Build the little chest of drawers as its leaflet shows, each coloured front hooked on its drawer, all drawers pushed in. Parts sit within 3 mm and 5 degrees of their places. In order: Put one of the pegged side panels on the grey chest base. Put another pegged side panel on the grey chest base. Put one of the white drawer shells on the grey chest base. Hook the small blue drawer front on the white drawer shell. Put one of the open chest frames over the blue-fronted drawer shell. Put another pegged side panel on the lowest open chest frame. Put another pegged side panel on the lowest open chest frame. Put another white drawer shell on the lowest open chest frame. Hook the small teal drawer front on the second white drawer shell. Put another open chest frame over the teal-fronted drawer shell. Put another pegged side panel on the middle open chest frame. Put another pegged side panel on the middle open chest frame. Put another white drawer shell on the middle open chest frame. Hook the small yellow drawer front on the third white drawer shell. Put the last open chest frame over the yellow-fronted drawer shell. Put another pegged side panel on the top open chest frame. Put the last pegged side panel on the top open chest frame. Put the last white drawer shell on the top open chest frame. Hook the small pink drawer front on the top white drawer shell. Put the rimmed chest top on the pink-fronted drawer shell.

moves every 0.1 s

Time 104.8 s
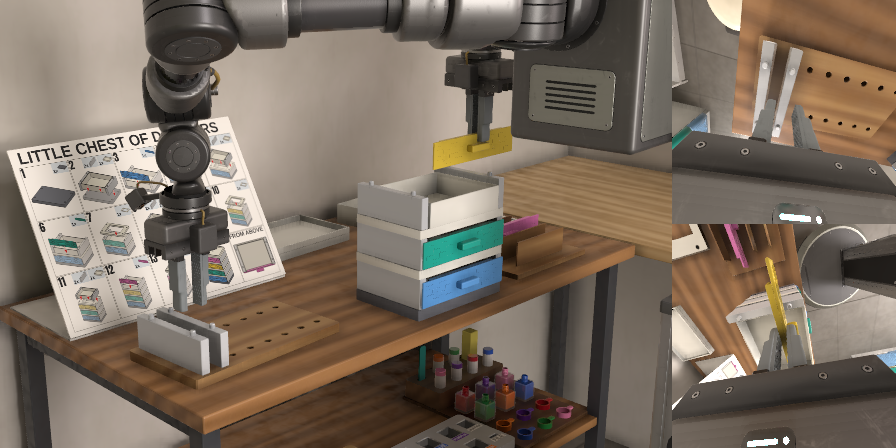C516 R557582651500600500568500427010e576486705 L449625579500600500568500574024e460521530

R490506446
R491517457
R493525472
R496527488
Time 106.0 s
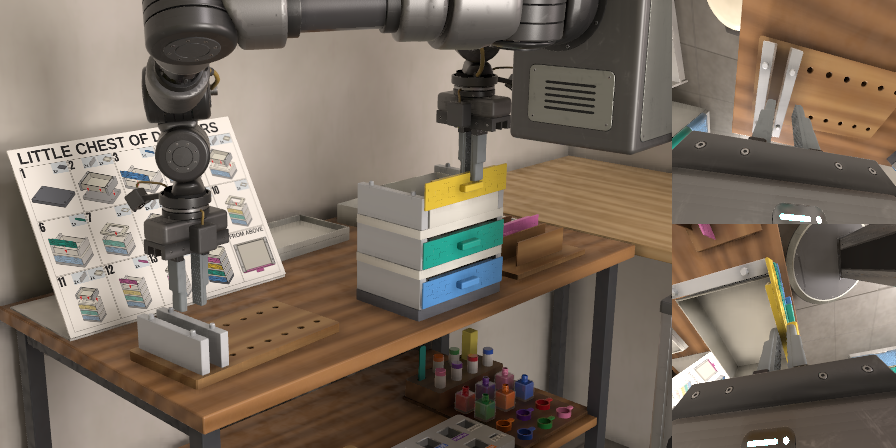C516 R552594636500600500569500427009e561496690 L449625579500600500568500574024e460521530

R499508501
R500512500
R501514500e496510497
R500513500e497507499
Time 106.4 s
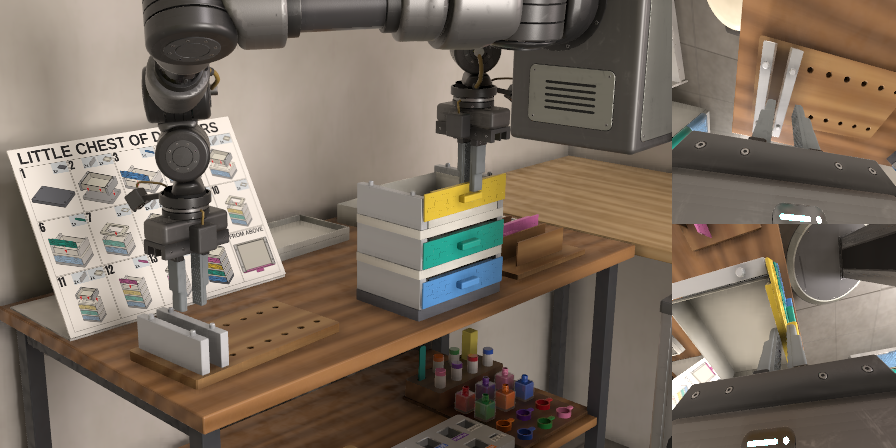C516 R552599637500600500568500427009e560500690 L449625579500600500568500574024e460520530

R500509500
R500506500
R500503500
hold
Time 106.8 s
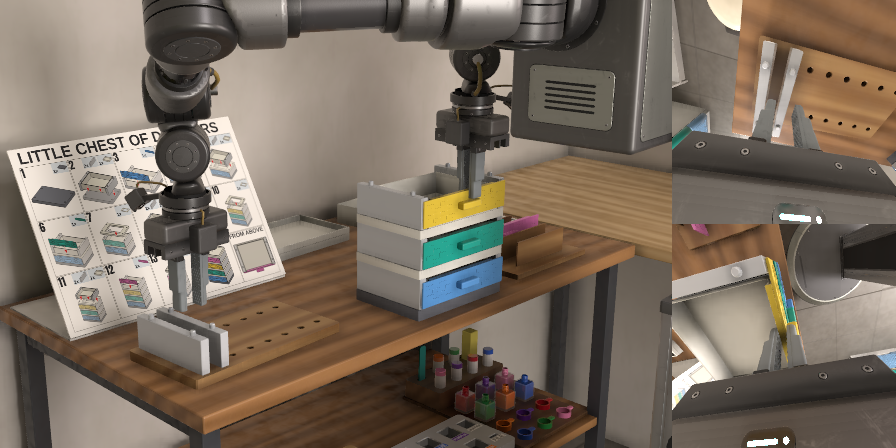C516 R552601637500600500569500427009e559502689 L449625579500600500568500574024e460521530

R501501500
hold
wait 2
R500500500500500500512
hold
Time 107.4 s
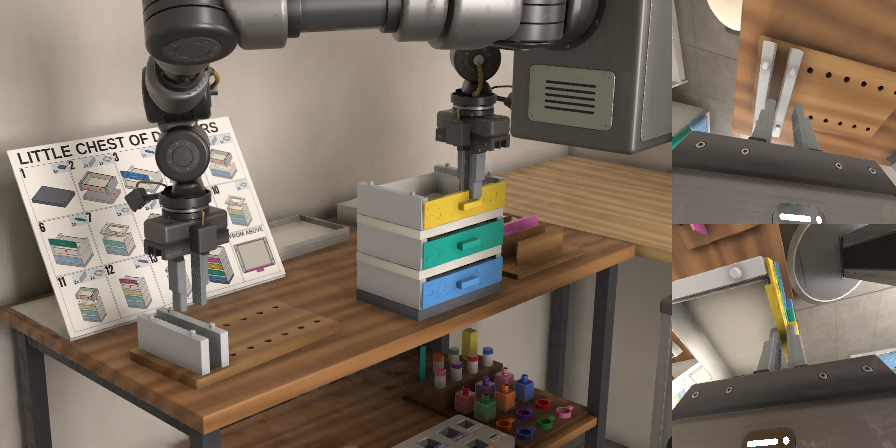C516 R552601637500600500568500427009e559502689 L449625579500600500568500574024e460521530

hold
hold
hold
hold
R501493501
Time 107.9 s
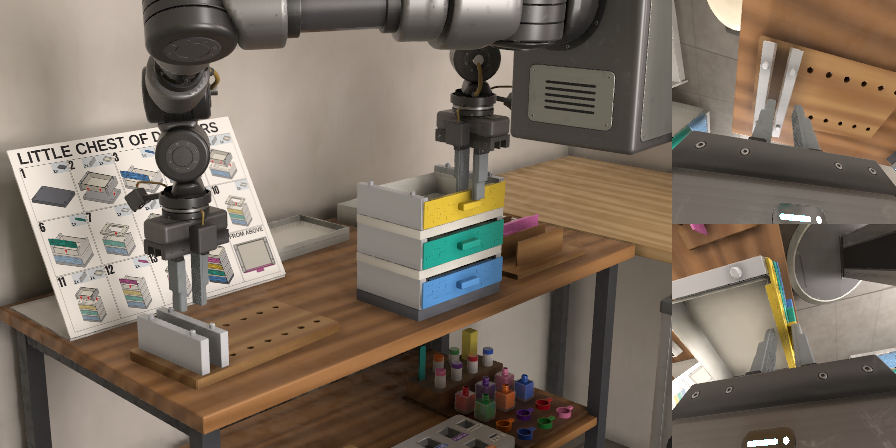C516 R552601637500600500568500427021e559502689 L449625579500600500568500574024e460521530

R501482502500499500500
R503474511500496500526
R506473526500490500500
R510479540500485500500
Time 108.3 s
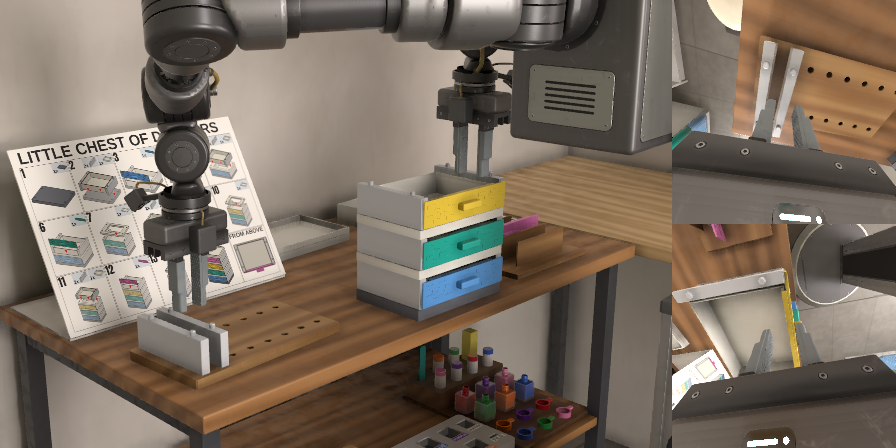C516 R553592643500600500574500433038e564495694 L449625579500600500568500574024e460521530

R513487549500482500500
R514494553500481500500
R514498553500480500500e541497540
R513502553500480500500e542500537
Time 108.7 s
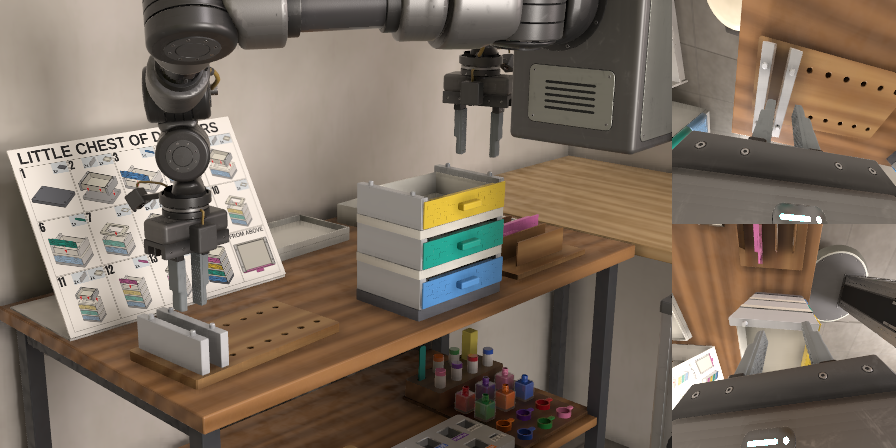C516 R558589663500600500589500455047e579492711 L449625579500600500568500574024e460520530

R513505553501480500500
R514512553501480500500
R513519552500480500500
R513525551500481500500
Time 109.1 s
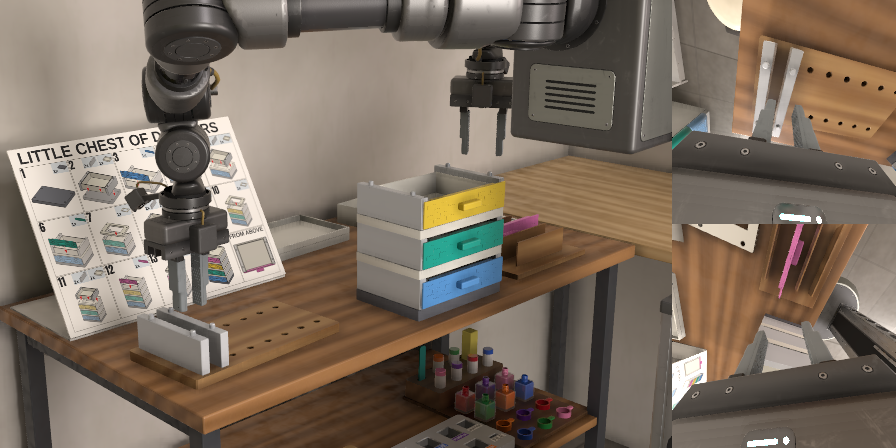C516 R563595684500600499598500480047e595496724 L449625579500600500568500574024e460520530

R513527550501481500500
R513528549501481500500e534519519
R512527548501481500500
R512527549500481500500
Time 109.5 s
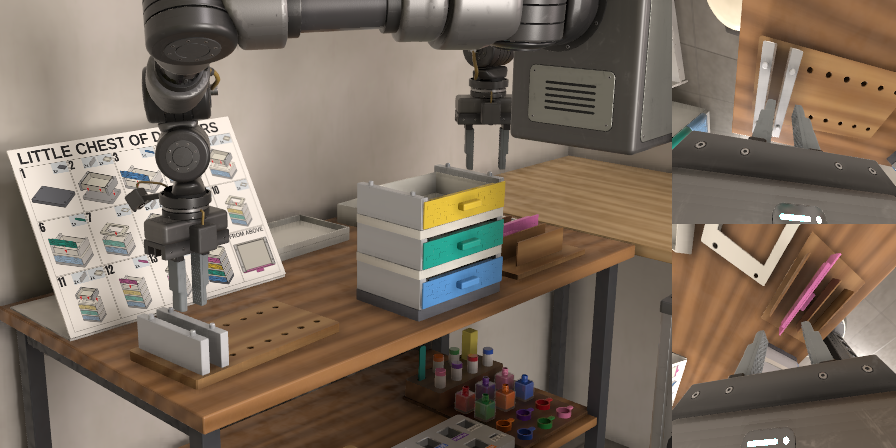C516 R568606703500600500600500505047e609504733 L449625579500600500568500574024e460521530

R512527549500481500500
R512528549500481500500
R512528550501481501500e525522508
R512527549501481501500e524522507
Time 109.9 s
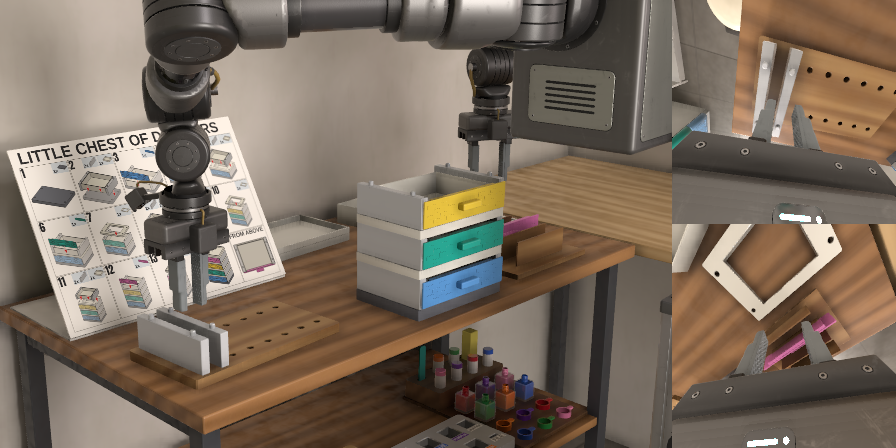C516 R572617722500600500595500530047e619512737 L449625579500600500568500574024e460520530

R513527549501481500500e521524506
R513527549500481500500e516524504
R512527549500482500500
R511526547501482501500
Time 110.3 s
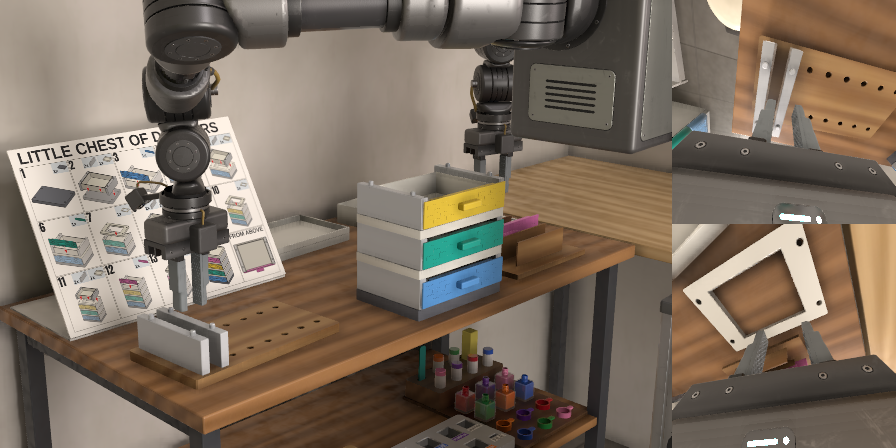C516 R577627742501600499585500552047e626521739 L449625579500600500568500574024e460520530

R510525543501483501500
R508522535501486500500e500517498
R506520525500490500500e498519498
R504514515500494500500
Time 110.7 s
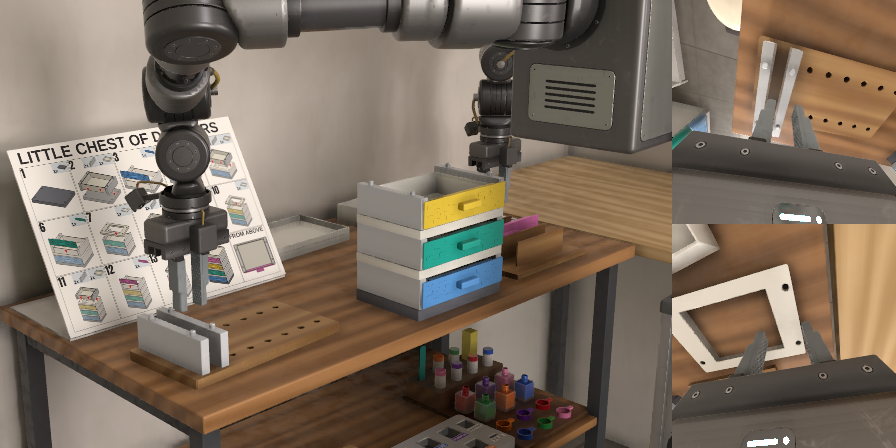C516 R580636755500600499575500566047e626528738 L449625579500600500568500574024e460520530

R502507507
hold
hold
hold
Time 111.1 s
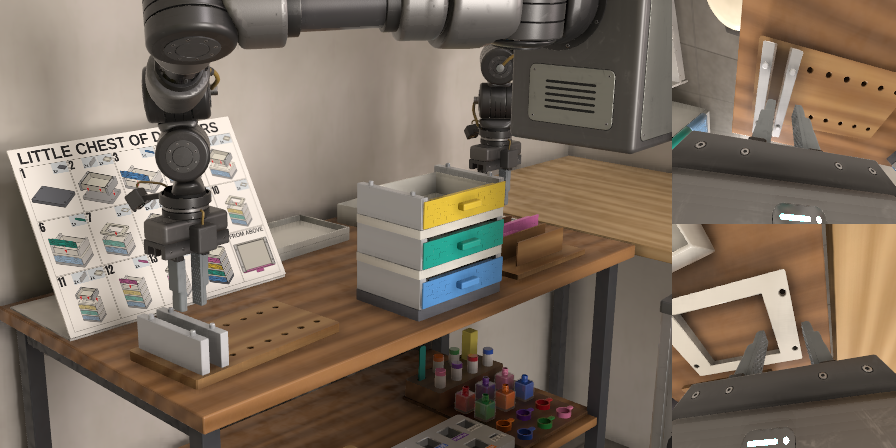C516 R580637756500600500574500567047e625529738 L449625579500600500568500574024e460520530

hold
R500505500
R500511500
R500515499
R500516499
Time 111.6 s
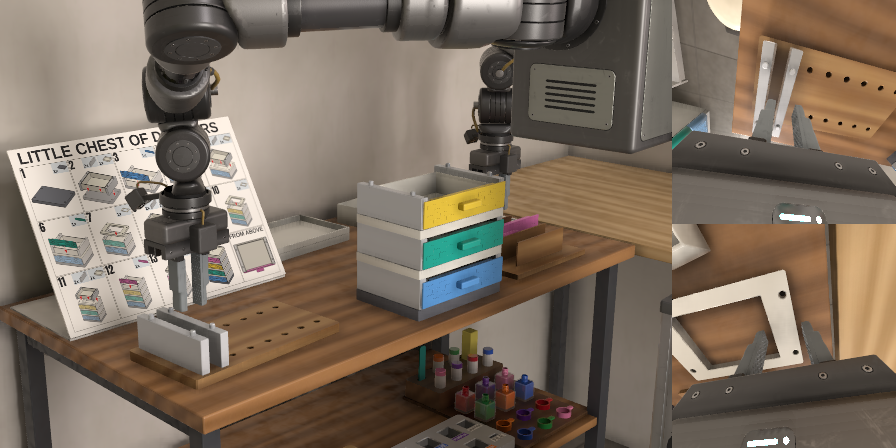C516 R580640755500600500574500567047e624531737 L449625579500600500568500574024e460520530

R500514500
R500511500
hold
hold
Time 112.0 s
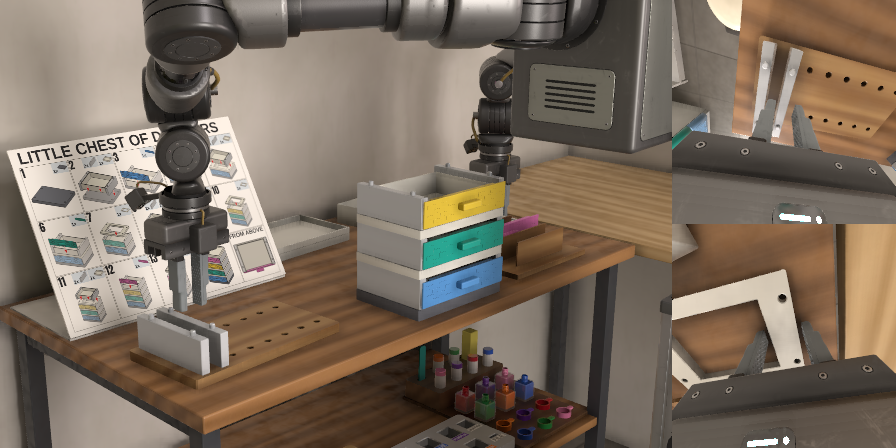C516 R580645755500600500574500567047e623535737 L449625579500600500568500574024e460520530

hold
R500500500500500500460
R500500500500500500460
R500500500500500500460
R500500500500500500460
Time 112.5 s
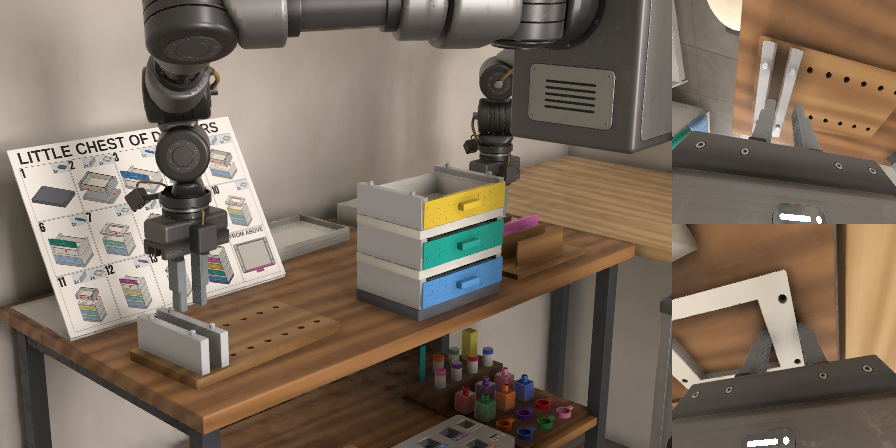C516 R580645755500600500574500567034e623535737 L449625579500600500568500574024e460520530

R500500500500500500466
hold
R500498499
R500487498
R498474495
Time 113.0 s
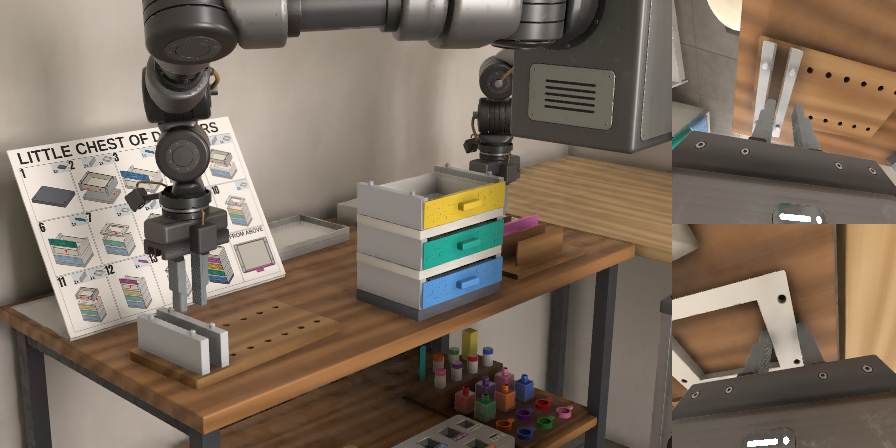C516 R580644755501600500574500567034e623534737 L449625579500600500568500574024e460520530

R496461486
R493453476
R491449469
R490448467500500500500
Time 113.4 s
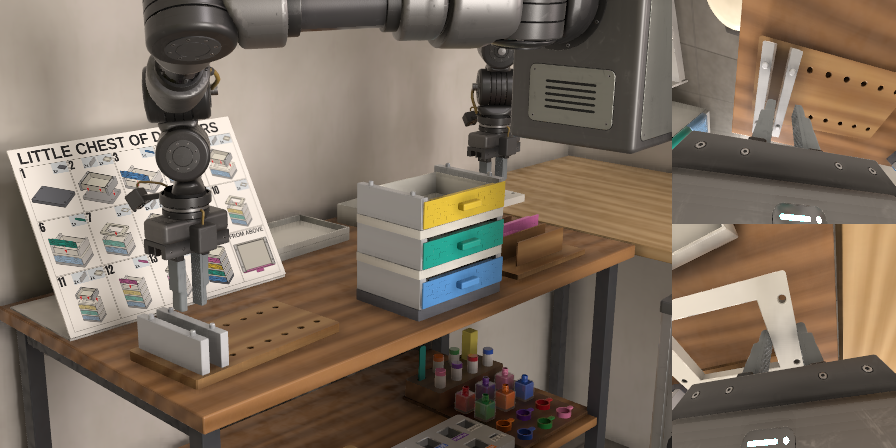C516 R578627747500600500574500567034e628523739 L449625579500600500568500574024e460520530

R490449466e502467500
R490448466
R491449466
R490449466
